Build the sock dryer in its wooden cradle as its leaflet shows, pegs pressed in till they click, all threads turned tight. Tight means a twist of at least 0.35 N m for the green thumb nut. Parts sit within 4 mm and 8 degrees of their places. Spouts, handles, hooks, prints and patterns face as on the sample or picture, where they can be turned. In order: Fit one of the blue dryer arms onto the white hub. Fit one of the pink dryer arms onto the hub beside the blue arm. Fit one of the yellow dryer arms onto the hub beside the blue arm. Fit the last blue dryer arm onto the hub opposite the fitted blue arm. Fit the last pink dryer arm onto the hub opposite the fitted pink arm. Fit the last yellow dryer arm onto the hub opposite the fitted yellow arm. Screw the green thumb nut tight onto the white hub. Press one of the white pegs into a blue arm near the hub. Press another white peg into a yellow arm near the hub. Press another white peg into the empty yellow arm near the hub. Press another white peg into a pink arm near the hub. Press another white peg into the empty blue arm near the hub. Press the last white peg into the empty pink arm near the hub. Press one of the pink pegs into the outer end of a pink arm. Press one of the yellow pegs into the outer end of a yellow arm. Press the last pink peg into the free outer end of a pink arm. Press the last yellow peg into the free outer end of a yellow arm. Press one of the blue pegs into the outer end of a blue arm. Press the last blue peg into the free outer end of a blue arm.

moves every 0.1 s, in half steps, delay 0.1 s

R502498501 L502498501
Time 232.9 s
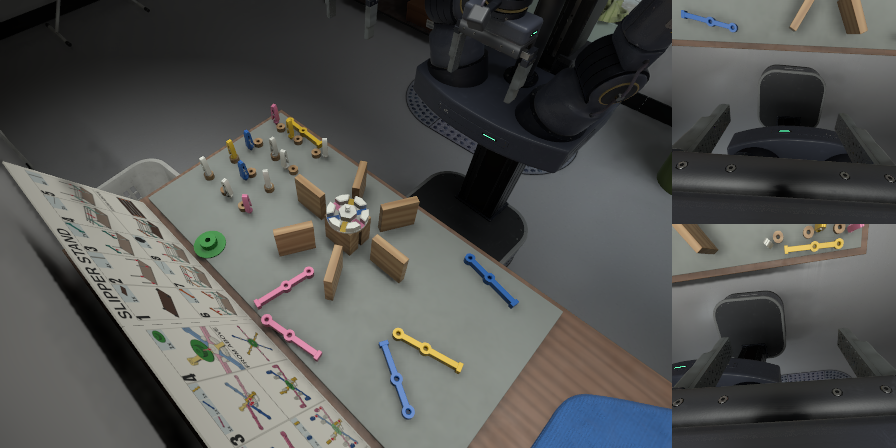C556 R505623465500600500432500573110e552549526 L562613400500600500432500573110e639547407

B504500501
B516498503
B532496505
B545495507
B554495508
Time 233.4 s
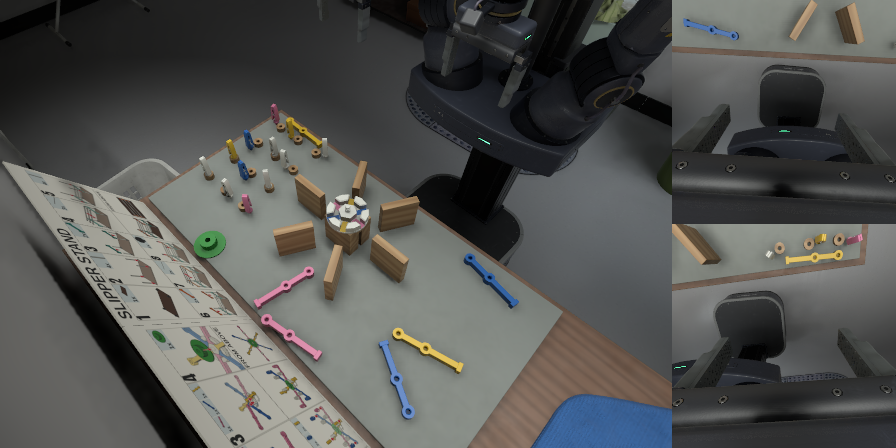C556 R496622457500600500431500573110e542549518 L554613393500600500431500572110e631547401

B559494509
B557494509
B551495509
B539496507
L509498505 B524498504
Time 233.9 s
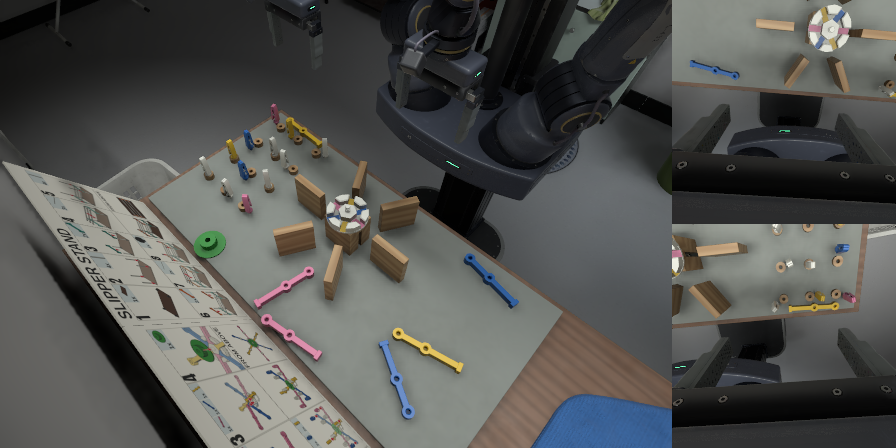C556 R474623436500600500429500570110e519549499 L534614373500600500429500570110e612547385

hold
hold
hold
hold
hold
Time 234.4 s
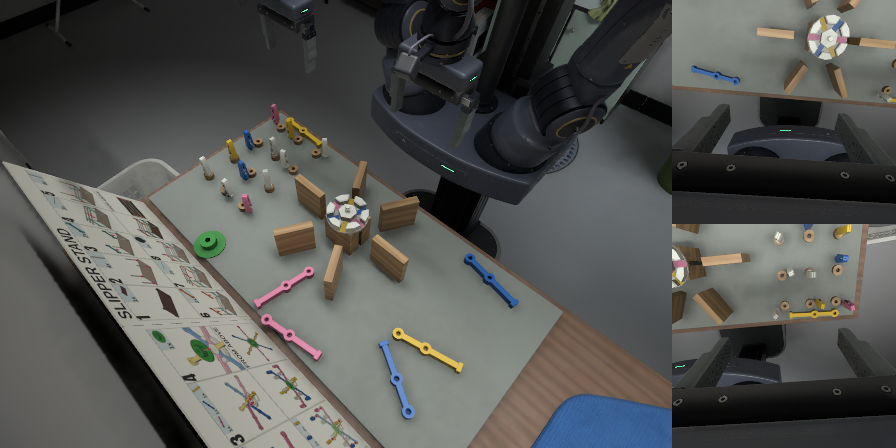C556 R474622435500600500429500570110e518549498 L533613373500600500429500570110e611547383

hold
hold
hold
hold
hold
L500512487500494500460
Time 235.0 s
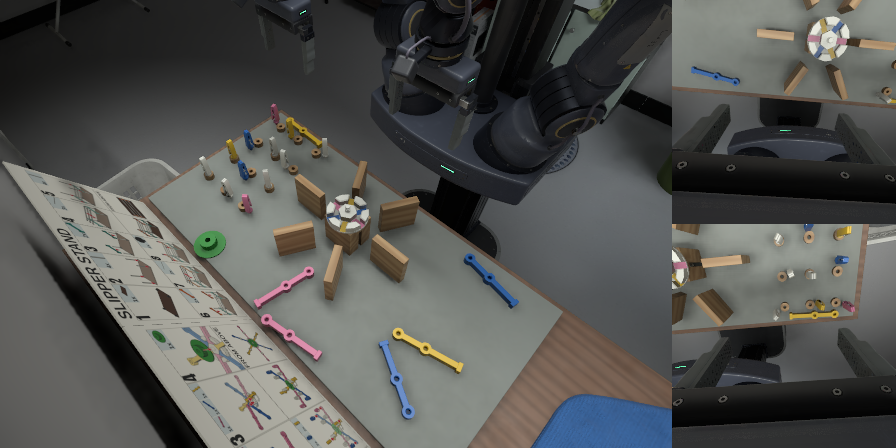C556 R473623434500600500429500570110e517549498 L533613372500600500429500570110e610547383

L498528472500488500460
L495548450500480500460
L492564432500472500500
L490578421500466500460
L490584415499464502460
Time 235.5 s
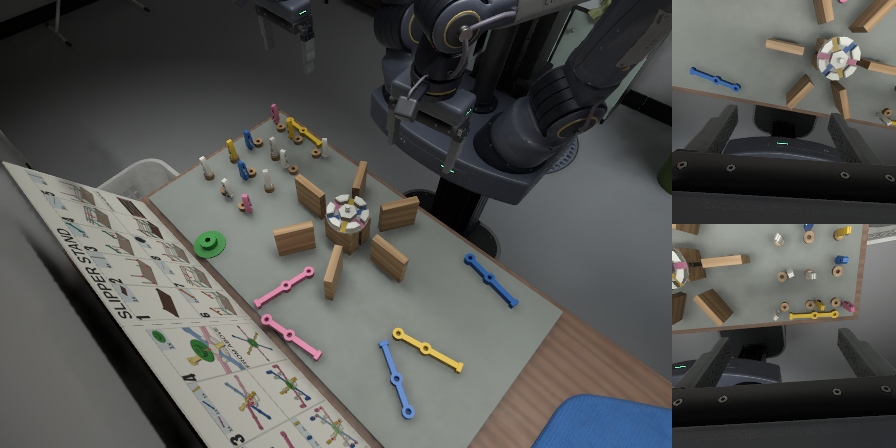C556 R473623434500600500429500570110e517549498 L531625361500600501418500557080e603548380

L489590410499462502460
L490588408497462501472
L490588408498464499500
L489586410500464500500
L489590410499462502500
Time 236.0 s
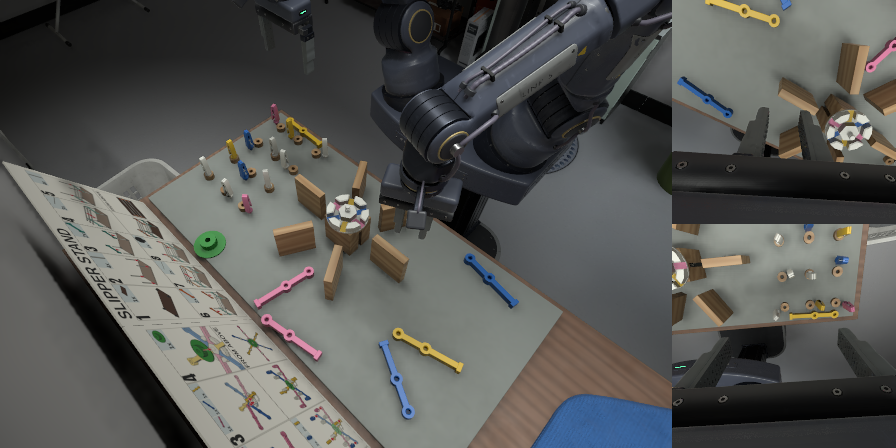C556 R473623435500600500429500570110e518549498 L528648337501600501404501527030e587555369

L488588414497464501500
L488590414497464501500
L488592414499464502500
L488594419499464502500
L490596421497466501500
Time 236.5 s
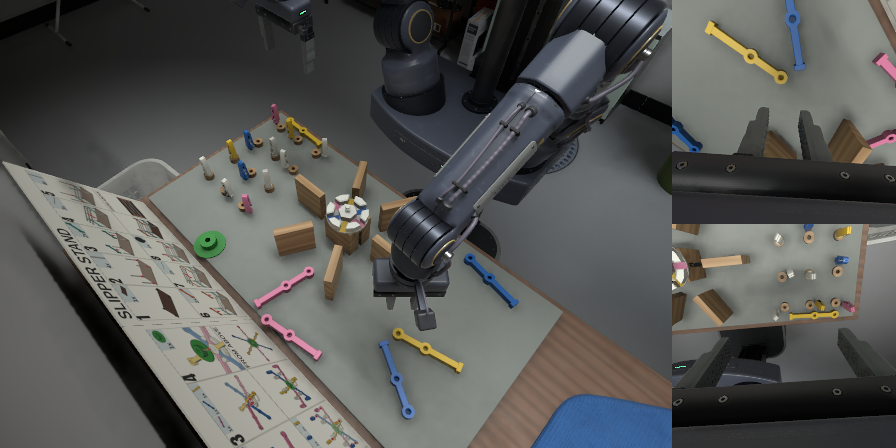C556 R473623434500600500429500570110e518549498 L525672314500600501400500494030e572572355

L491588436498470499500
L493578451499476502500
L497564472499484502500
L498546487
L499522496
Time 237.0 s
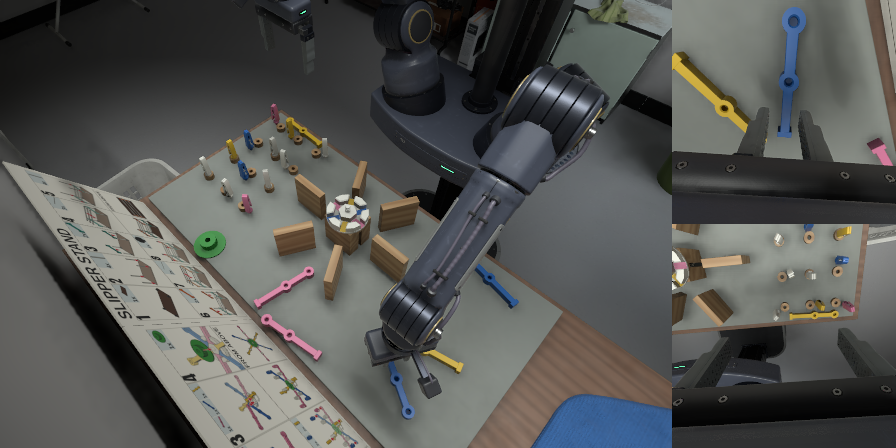C556 R473623434500600500429500570110e518549498 L524693301500600501404500473030e565587347

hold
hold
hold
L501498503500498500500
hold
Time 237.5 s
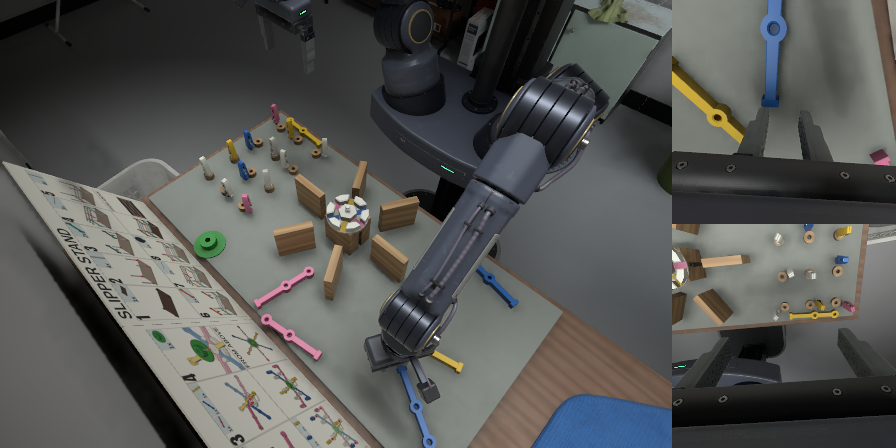C556 R473623434500600500429500570110e518549498 L523695300500600500404500473030e564588347

L501498503500500500500
L502496501
L504484495
L511474485
L525472462500498500500
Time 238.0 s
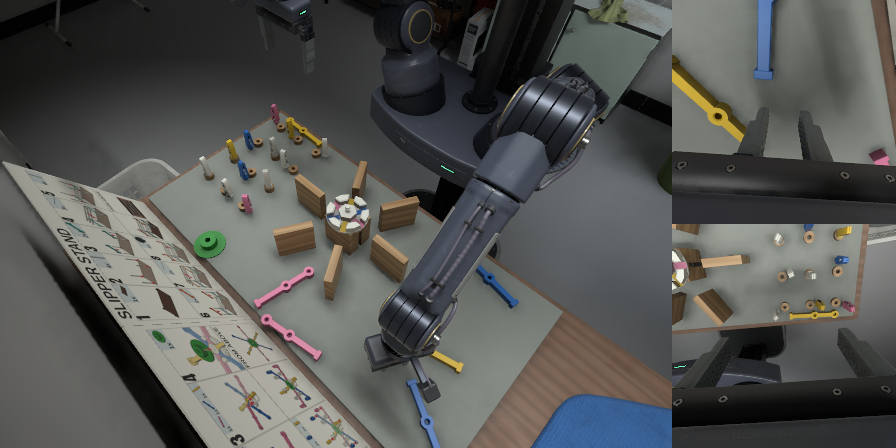C556 R473623434500600500429500570110e518549498 L524693300500600500404500472030e565587347

L538478441
L544492430500498500500
L541510438500498500500
L528524459
L512528483
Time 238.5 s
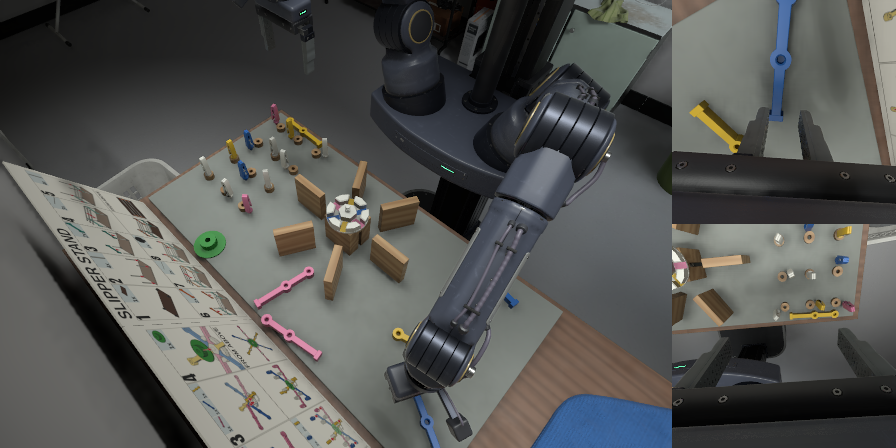C556 R473623434500600500429500570110e518549498 L533692285500600500404500471030e571593340

L501516496
hold
hold
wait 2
L501498503
L503498503
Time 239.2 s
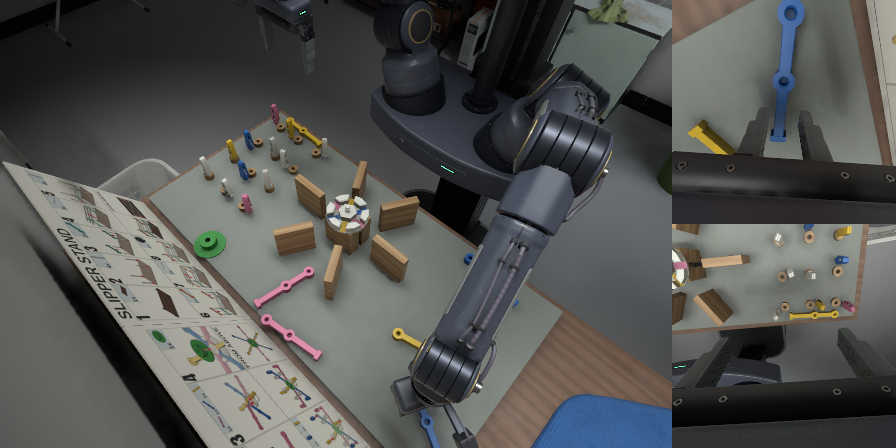C556 R473623434500600500429500570110e518549498 L534695284500600500404500471030e570594339

hold
L501498503
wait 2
L506482496
L509472490500502500500
L509490490
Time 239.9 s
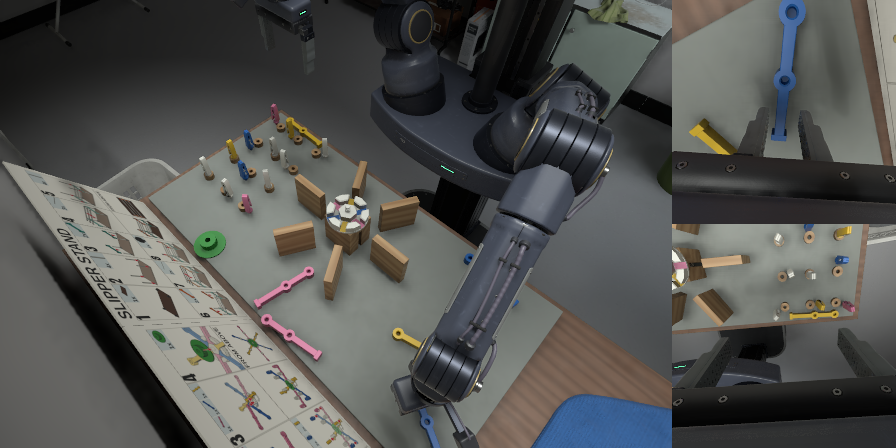C556 R473623434500600500429500570110e518549498 L534693283500600500404500471030e571593339

L505518497
L502520501
hold
L502498501
L502498501
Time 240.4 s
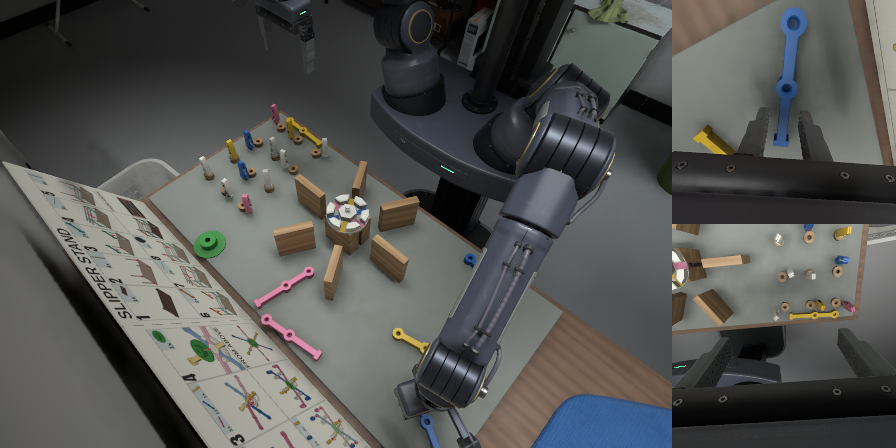C556 R473623434500600500429500570110e518549498 L535695282500600500404500472030e571595338

L502500501
L500510500497502501500
L500522500
L502528501
L502524501
L502516501
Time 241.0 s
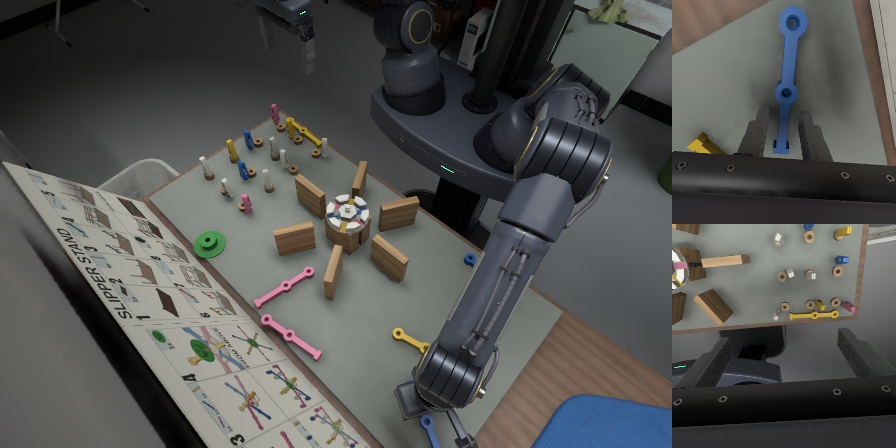C556 R473623434500600500429500570110e518549498 L535699282500600499404500472030e570597337

hold
hold
hold
L501498503500500500470
hold
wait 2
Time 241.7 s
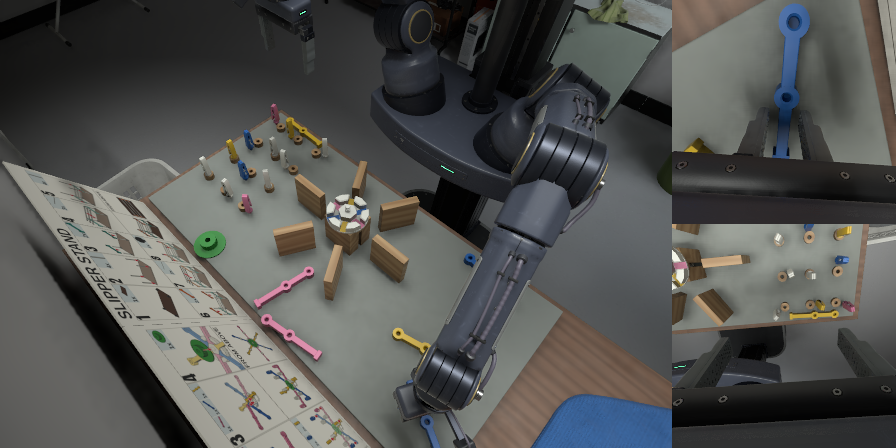C556 R473623434500600500429500570110e518549498 L535701282500600499404500472022e570598337

L502498501
hold
hold
hold
L501488503
L499470504500502500500
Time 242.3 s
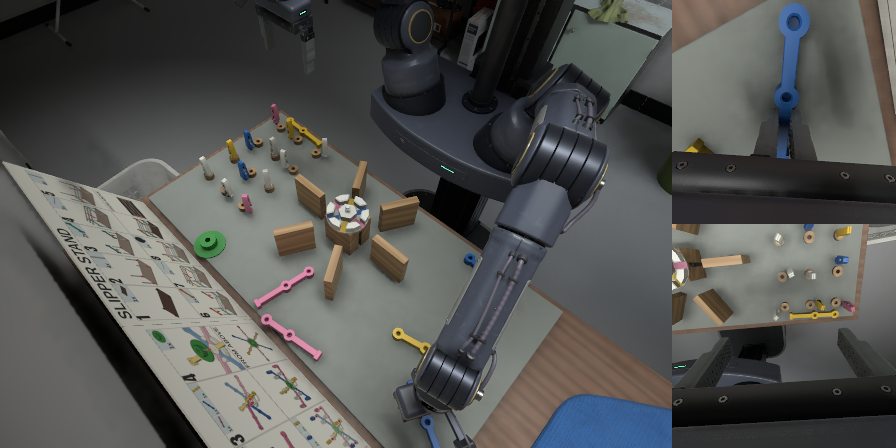C556 R473623434500600500429500570110e518549498 L535700282500600499404500472010e570598337

L489448520500512500500
L475436551500528500500
L460434579500542500500
L449440599500550500500
L444448608501554498500
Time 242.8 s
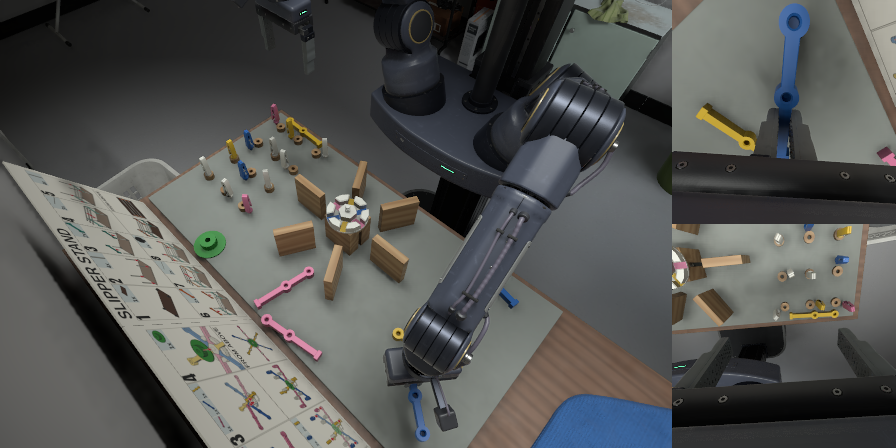C556 R473623434500600500429500570110e518549498 L527686297499600499400499500010e570583346

L444454610501556498500
L442458614500556500500
L442462614502556501500
L440464615502558501500
L442466614500556500500
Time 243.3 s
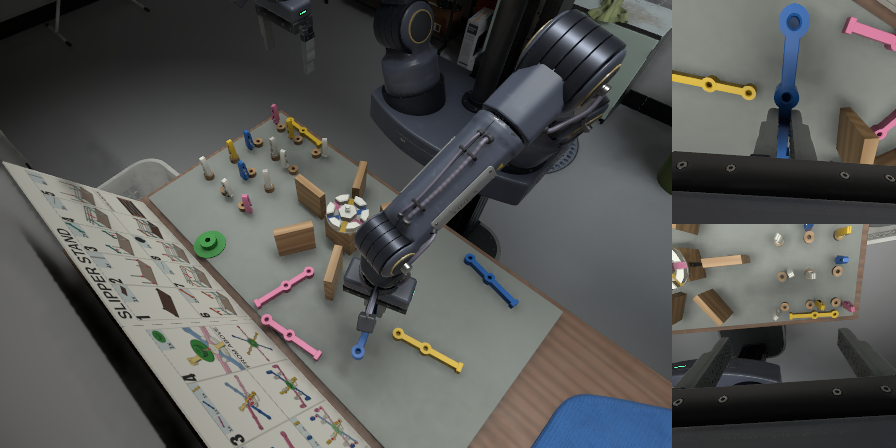C556 R473623435500600500429500570110e518549498 L512675325500600500413500549010e568572358

L442468616500556500500
L441470618500558500500
L439476617500558500500
L440480613500556500500
L444488608500554500500
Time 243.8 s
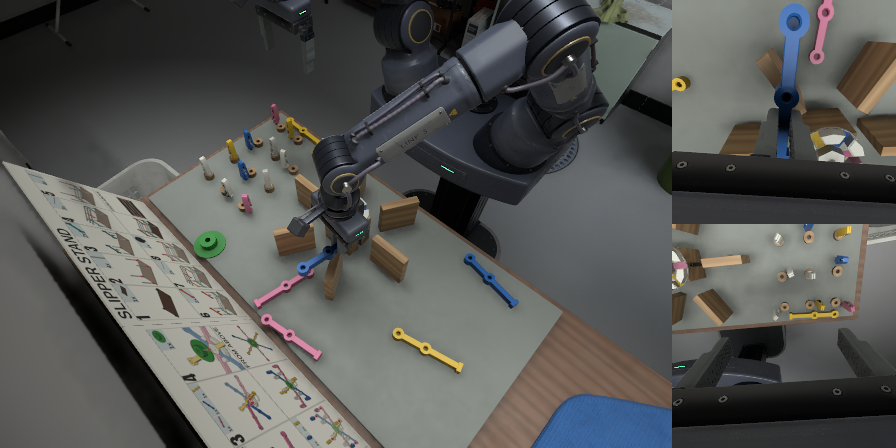C556 R473623435500600500429500570110e518549498 L495668356500600499449500586010e561569369

L452500598500548500500
L463514574500536500500
L481526540502522501500
L493526517502512501500
L501512504
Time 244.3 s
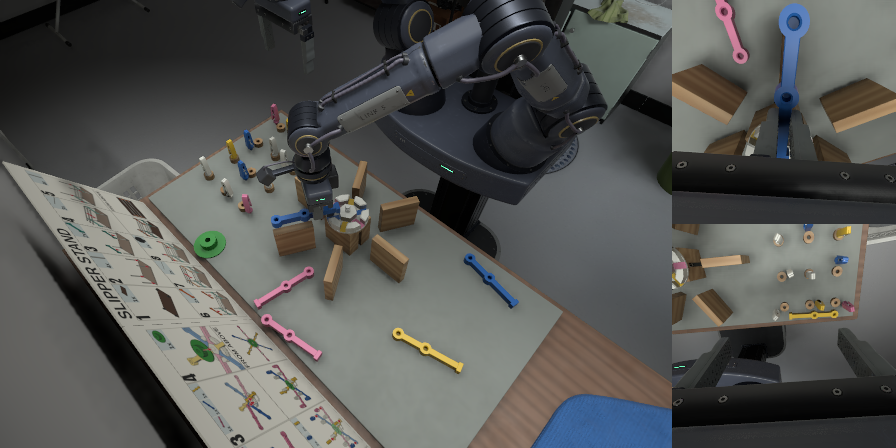C556 R473623435500600500429500570110e518549498 L486672372500600500476500597010e554573374

L502502501499500502500
hold
hold
L503502499
L505506497
L505512497
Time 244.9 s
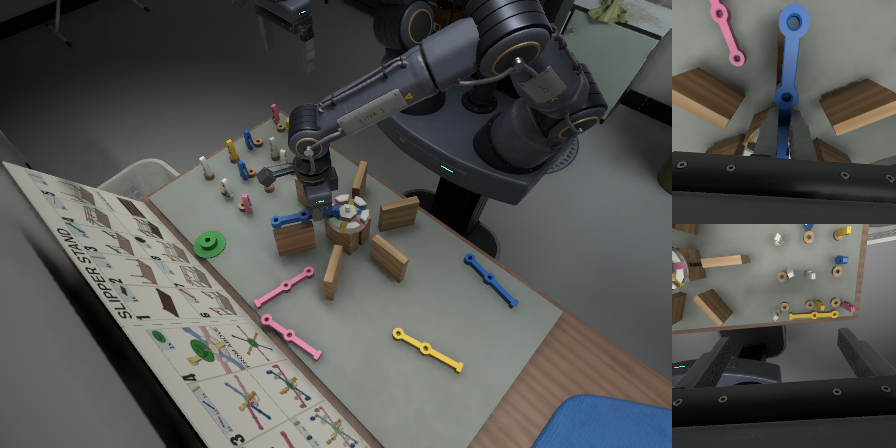C556 R473623435500600500429500570110e518549498 L486673372499600500476500597010e553573374

L504514499
L501518503500502500500
L501518504500504500500
L501512503500504500500
L502508501
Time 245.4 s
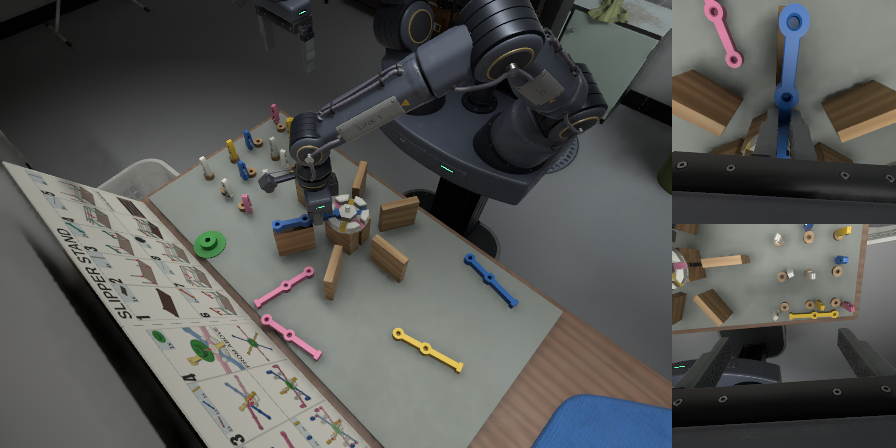C556 R473623435500600500429500570110e518549498 L486678372500600500477500597010e552575374

hold
hold
R502498501500500500460 L504500501499500502520
R502498501500500500460
R504498501500500500460
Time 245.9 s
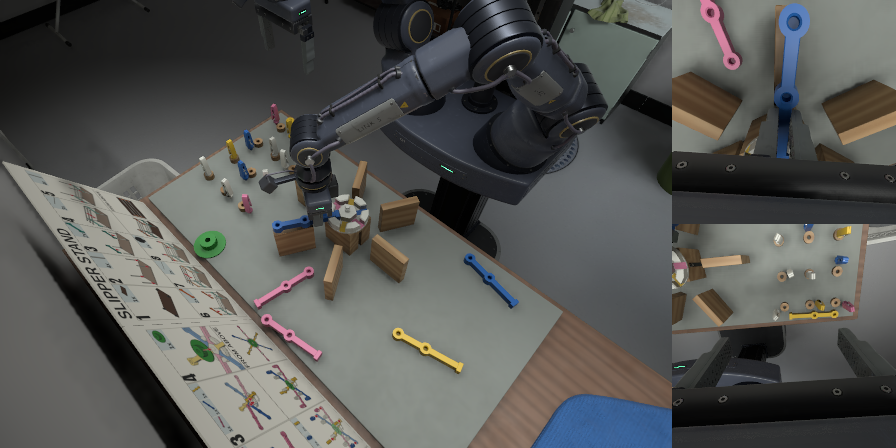C556 R473623435500600500429500570100e518549498 L487678372499600500478500598010e552575374

R504498499500500500460
R503498499500500500460
R503498499500500500460
R502500501500500500466
hold
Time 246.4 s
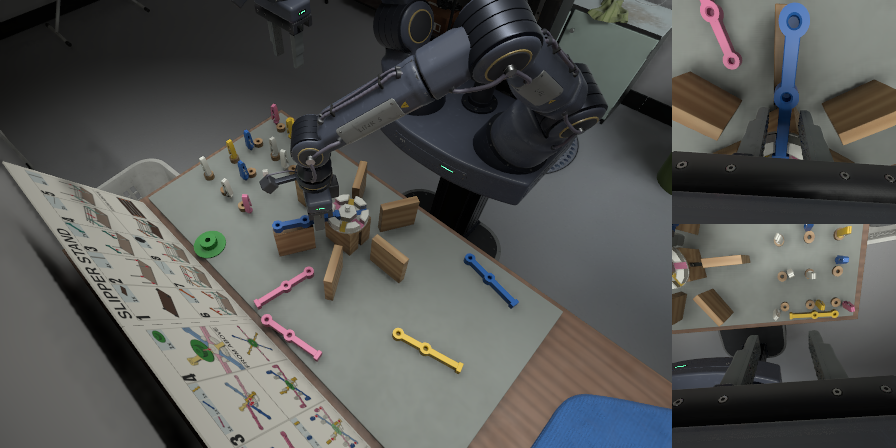C556 R473623435500600500429500570035e517549498 L487678372499600499478500598030e552575374

R504498501
hold
R504502501499498502500 L502496501
R504518506499488502500 L502480501
R508538515500472500500 L501460498
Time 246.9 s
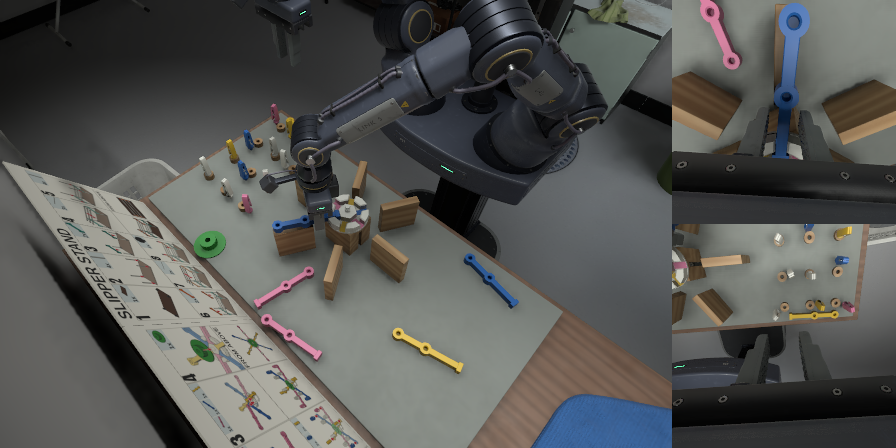C556 R473624435500600500427500568030e518549498 L487677372499600499478500598030e552575374

R510568526500452500500 L501434490500504500500
R512592535500436500500 L498426472500512500500
R514610542500424500500 L492458434499526502500
R513620544500416500500 L488502395497538501500
R513622544499416502500 L485534377497544503500
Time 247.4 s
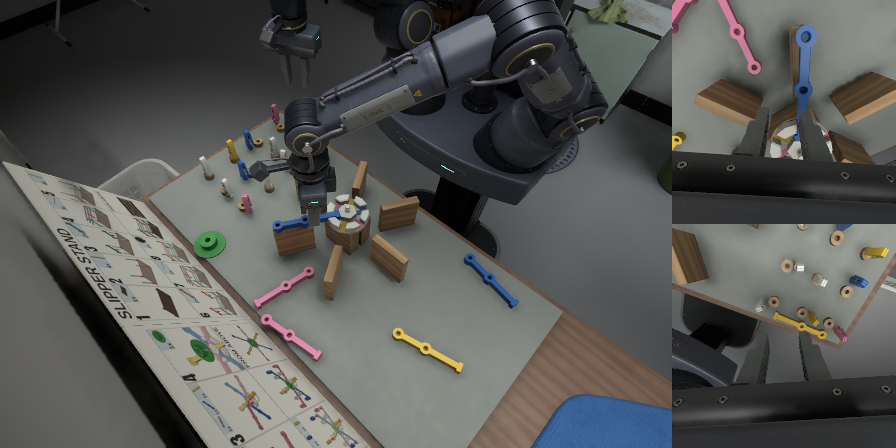C556 R476649444501600500401501516030e516549497 L485666360498600499495501600030e556574368

R515622545499414502500 L483540377497546503500
R515624545499416502500 L484544381497546503500
R512628542502418501500 L486548382495546503500
R510622535502428501500 L485556384495546503500
R510608526499442502500 L486560388495544503500
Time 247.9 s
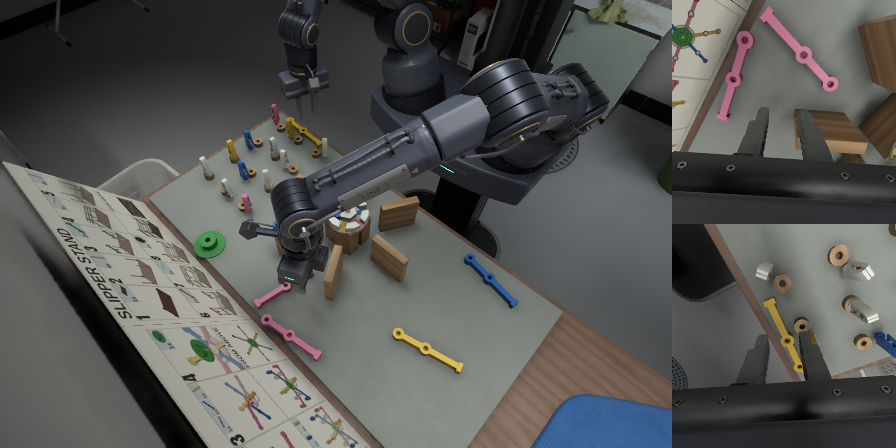C556 R478682455500600501416501446030e497555487 L480679328495600497535504594030e553593354

R508580515497462501500 L488564406495538503500
R506552506500480500500 L493562430495530503500
R501526503 L496556461495520503500
R500508500499498502500 L497542482497510501500
L499520496
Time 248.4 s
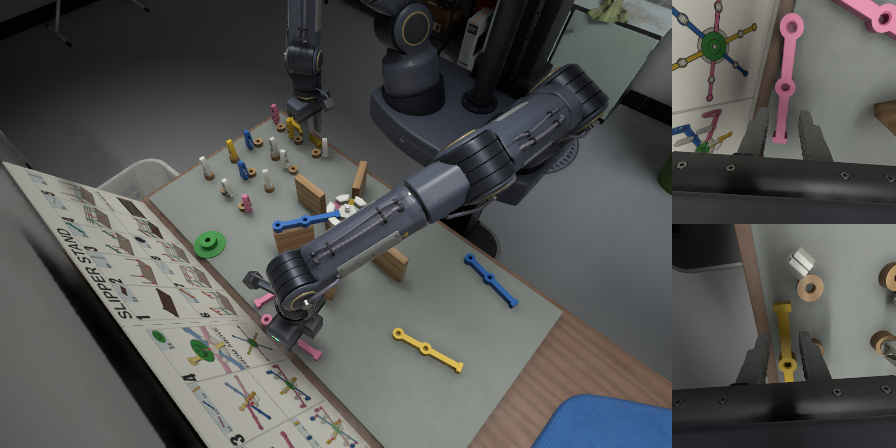C556 R479695457500600500427500431030e486561479 L478694312494600496556507583030e549612349

hold
R502498501
hold
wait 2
R502498501 L504510501499500502500
L504520501
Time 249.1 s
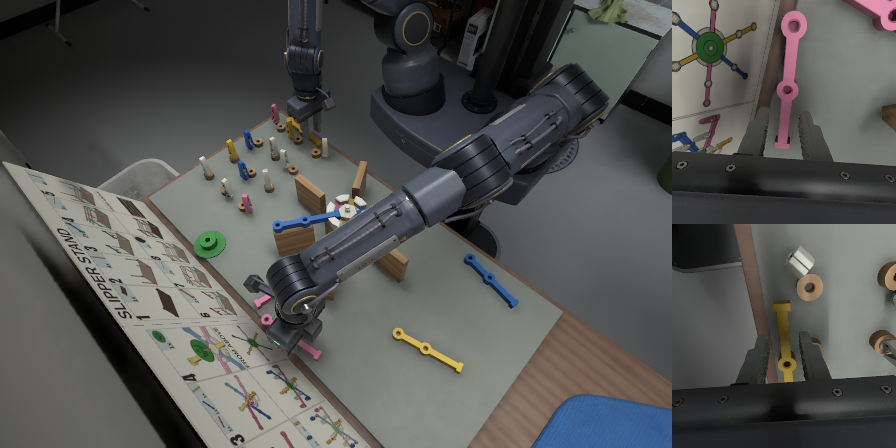C556 R479695457500600500427500431030e486561479 L478696312493600496556508583030e549613349

L504526501
L502524501
L504516501
hold
hold
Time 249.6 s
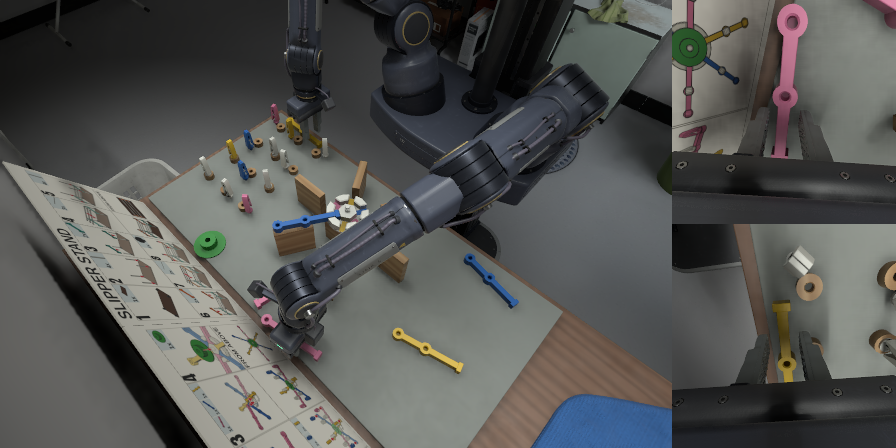C556 R479695457500600500427500431030e486561479 L478701312493600496556508583030e548616349

hold
L502498501500500500470
hold
hold
hold
hold
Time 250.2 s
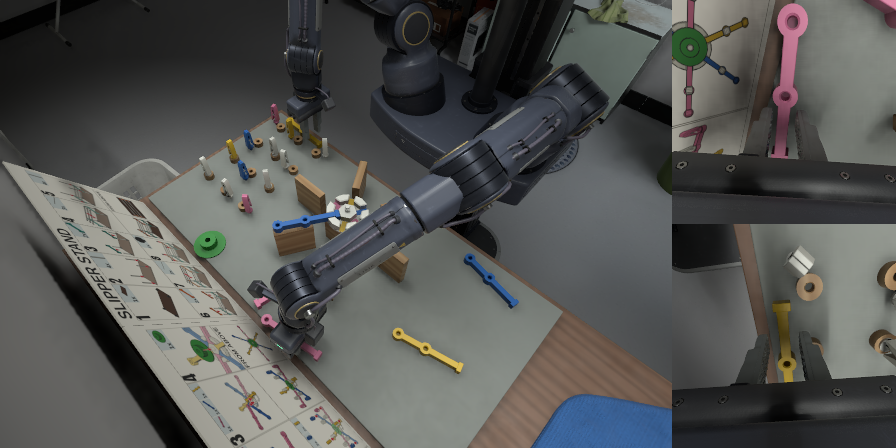C556 R479695457500600500427500431030e486561479 L478700312493600496556508583012e548616349

L502498501
L502496501
L501478503
L504456506
L507428523500502500500
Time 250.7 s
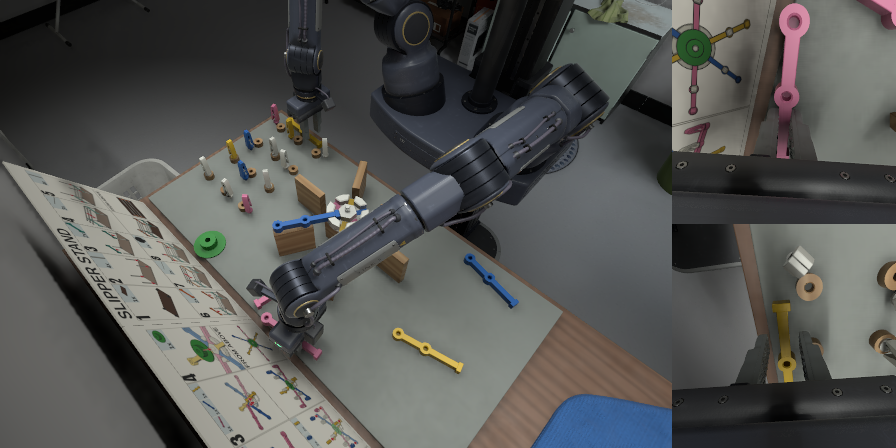C556 R479695457500600500427500431030e486561479 L478696312493600495556508583010e549613349

L512410546503506499500
L516404574503508499500e530406512
L519414597503508499500
L521428610503508497500
L521434616503510497500
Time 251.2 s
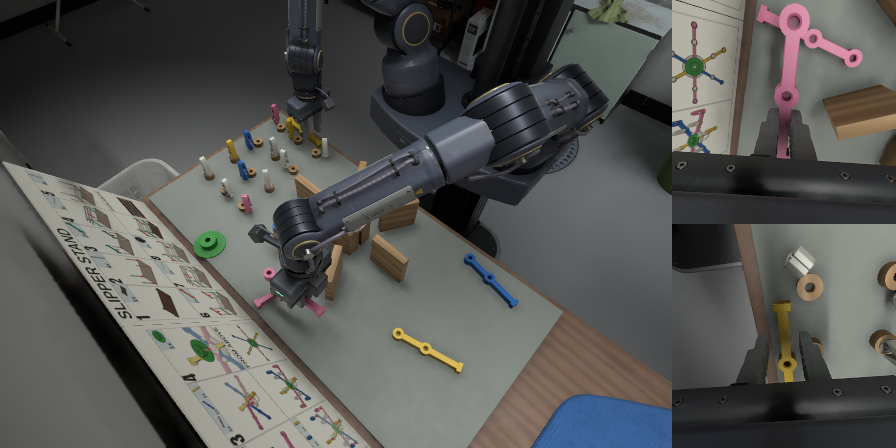C556 R479695457500600500427500431030e486561479 L482675332494600497561506579010e556589353

L522442621503510497500
L525448626503510497500
L525456626503510497500
L525460630505510497500
L524476628505510497500
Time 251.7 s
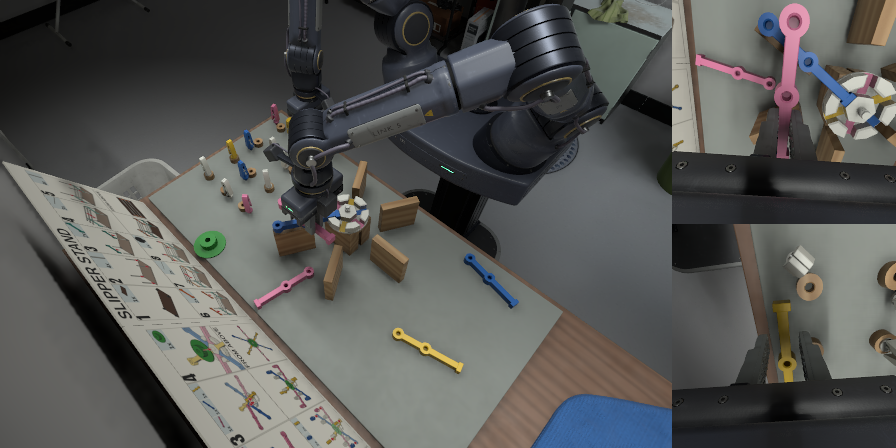C556 R479695457500600500427500431030e486561479 L487662364496600500568503573010e562572364

L525494626503510497500
L520526607503508499500
L516550574503506499500
L510556539503504499500
L505546516
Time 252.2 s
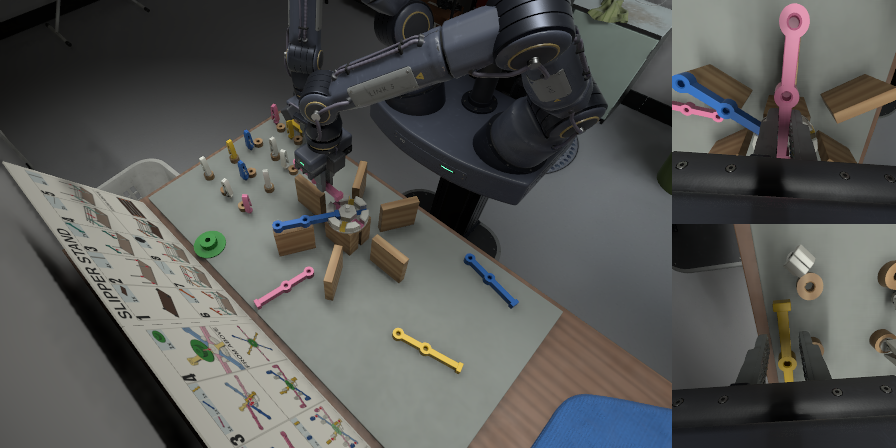C556 R479695457500600500427500431030e486561479 L491669388498600502573500569010e558570372

L503524503
L503508499
hold
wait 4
L504498499
hold
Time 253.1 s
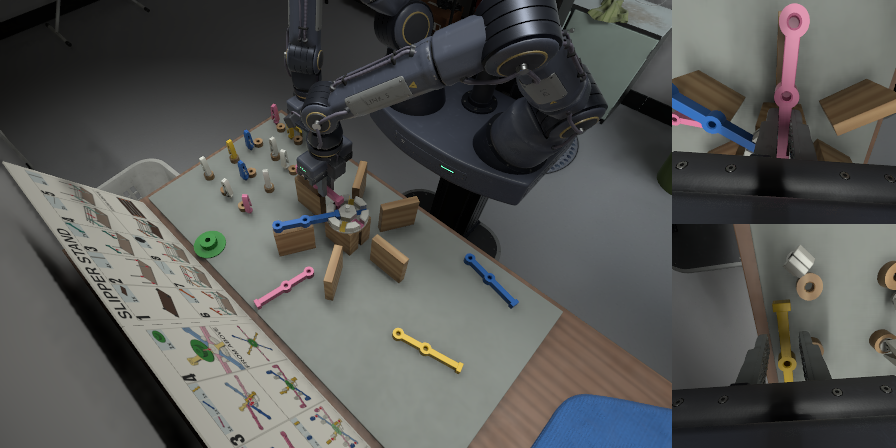C556 R479695457500600500427500431030e486561479 L491673388498600502573500569010e557572371

hold
hold
R500510500500500500492 L502502501
R499520502 L502504501
R499526502 L501510498
R502524501 L503514499
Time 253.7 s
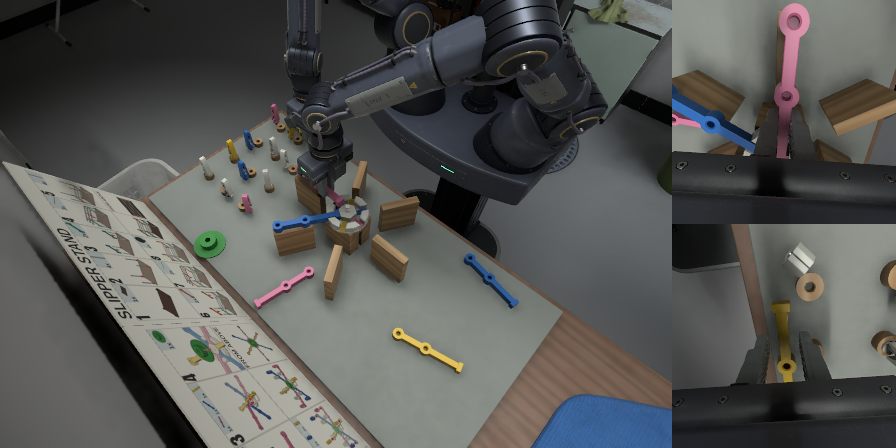C556 R479698457500600500427500431022e483564476 L491674388498600502573500569010e556572371

R504516501 L504518501500502500500
L504518501
L504514501500502500500
L504508501
hold
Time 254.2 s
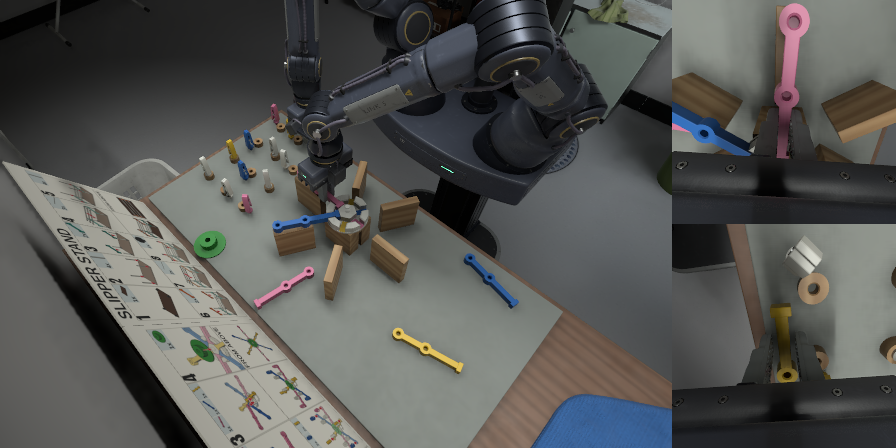C556 R479701458500600500427500431022e481565472 L491678388498600502574500568010e555574371

hold
hold
hold
R503498499
R504498499
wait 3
R503498499502500501478 L502500501500500500520
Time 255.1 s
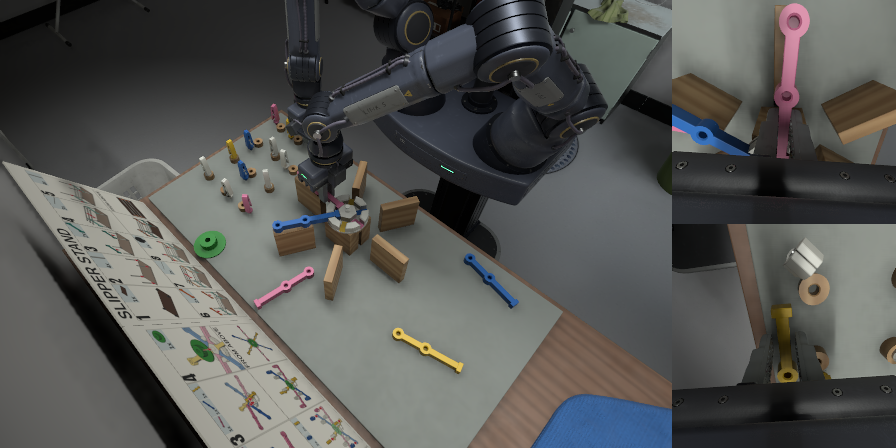C556 R479701457500600500427500431022e482565472 L491678388498600502574500568010e555574371

hold
R502498501500500500500
hold
hold
hold
